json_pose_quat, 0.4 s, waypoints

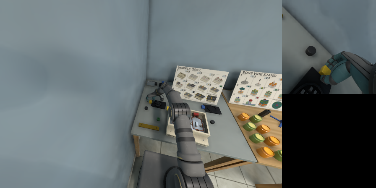R 592 211 24, 0 0 -100, 7 100 0, 25, tips 13 19 104, 20 57 105, 5 57 106. Base. Camera 19 177 695, 69 15 -71, 21 -98 0
{"arm": {"position": [0.592, 0.211, 0.024], "rotation": [0.002, -0.035, -0.999, 0.002], "gripper": 0.025, "thumb": [0.013, 0.019, 0.104], "index": [0.020, 0.057, 0.105], "middle": [0.005, 0.057, 0.106]}, "base": [0.000, 0.000, 0.000]}

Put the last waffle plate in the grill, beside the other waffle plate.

{"arm": {"position": [0.592, 0.211, 0.025], "gripper": 0.005, "thumb": [0.015, 0.045, 0.096], "index": [0.018, 0.044, 0.101], "middle": [0.005, 0.043, 0.100]}}
